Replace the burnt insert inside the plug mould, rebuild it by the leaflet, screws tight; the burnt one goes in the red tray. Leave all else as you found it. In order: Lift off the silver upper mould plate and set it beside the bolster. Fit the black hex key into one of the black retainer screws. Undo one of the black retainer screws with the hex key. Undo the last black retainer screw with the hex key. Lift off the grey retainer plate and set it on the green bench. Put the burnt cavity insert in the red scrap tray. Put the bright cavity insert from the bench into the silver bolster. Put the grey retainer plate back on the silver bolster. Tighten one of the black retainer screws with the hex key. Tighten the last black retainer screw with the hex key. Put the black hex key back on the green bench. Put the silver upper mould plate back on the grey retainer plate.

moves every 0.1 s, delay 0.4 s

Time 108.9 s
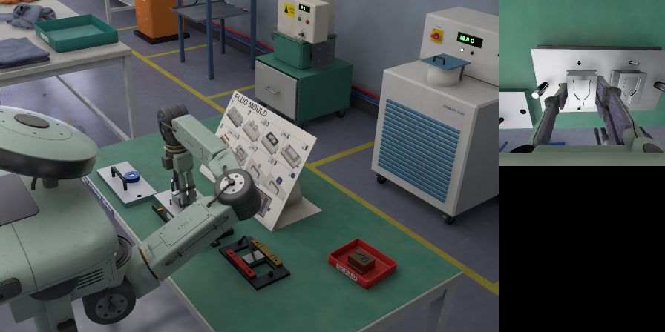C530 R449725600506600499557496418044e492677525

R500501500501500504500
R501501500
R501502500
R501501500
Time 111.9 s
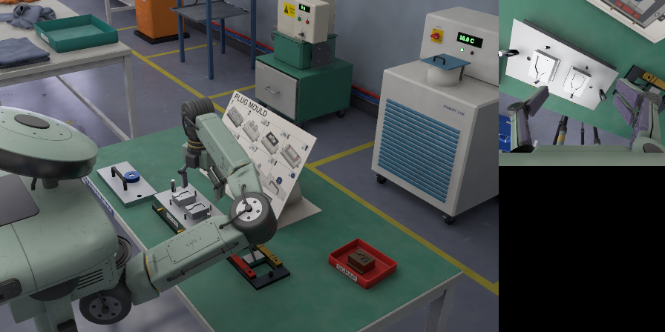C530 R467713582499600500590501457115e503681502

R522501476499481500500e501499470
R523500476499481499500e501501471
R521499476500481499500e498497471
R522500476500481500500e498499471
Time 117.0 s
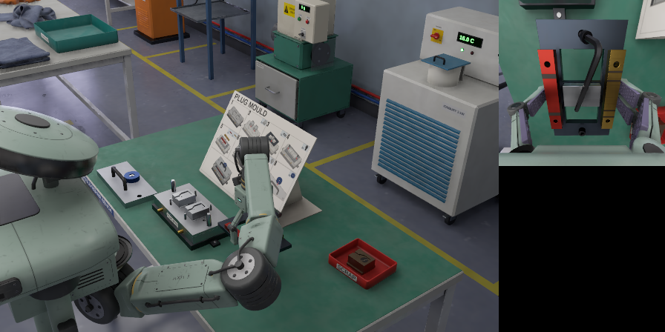C530 R502717544500600500583500556106e500680457

R469493532
R467495534
R468495533
R468495533e505503540
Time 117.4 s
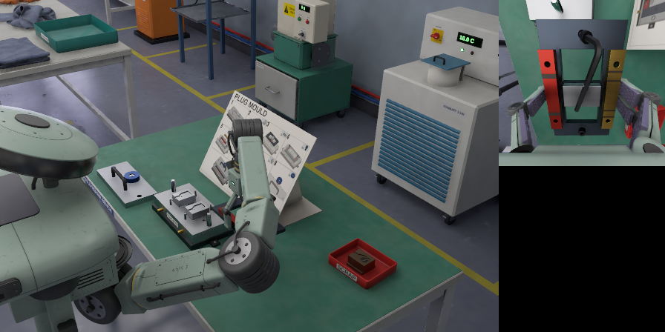C530 R495710552500600500583500555106e499674465

R467495535e505505543
R468495534e499499541
R468494533500499500500e494494540
R467494533e496503544
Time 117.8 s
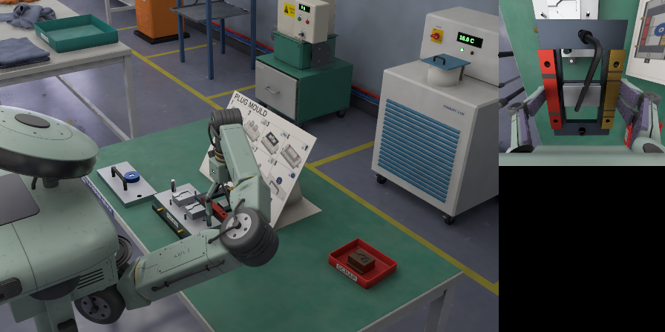C530 R481710565500600500583500555106e500671480

R468495533e495505543
R469496532e491500539
R471498529e488496533
R480503521e492499522
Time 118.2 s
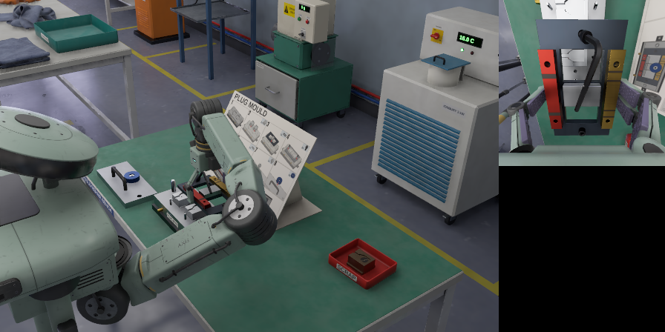C530 R468710579500600499583501556106e499672498

R489509512e497503512
R496513504e502505503
R498515500e504506499
R500514499e504506498
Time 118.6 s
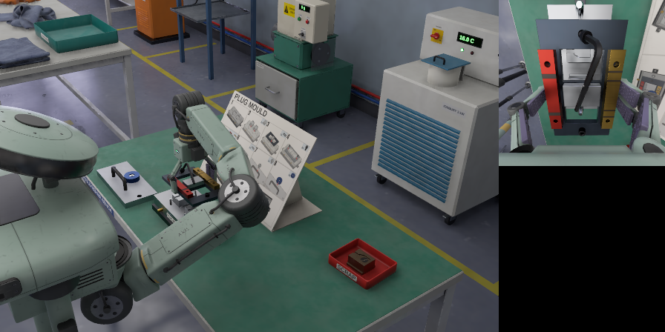C530 R457712591500600499583501556106e495672513

R500512499e504506498
R500505499e502503499
R500500499e501500499
Re500499499
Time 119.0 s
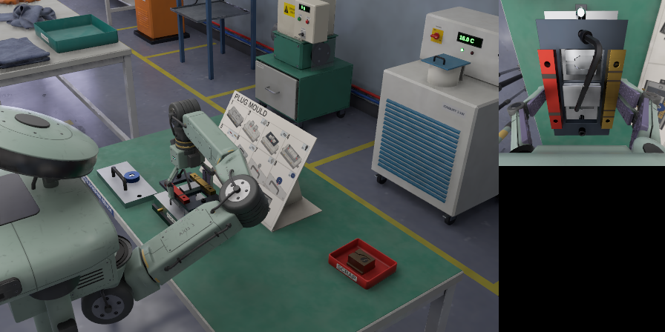C530 R456720592500600500583500556106e497675514

R500495500
hold
hold
hold
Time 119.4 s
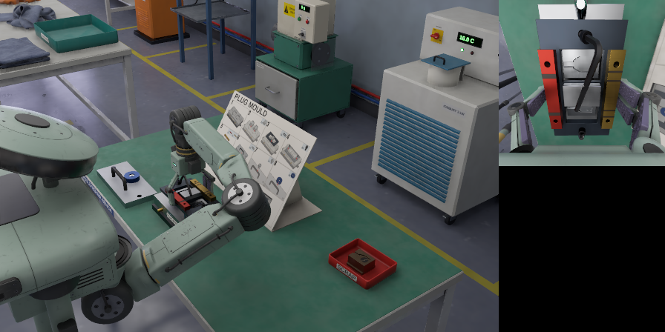C530 R456723592500600500583500556106e498677514

R498496499503499498500
R496497498506499496500e503503495
R496497498e504508499
R498497499502500499500e504510501
R500497499
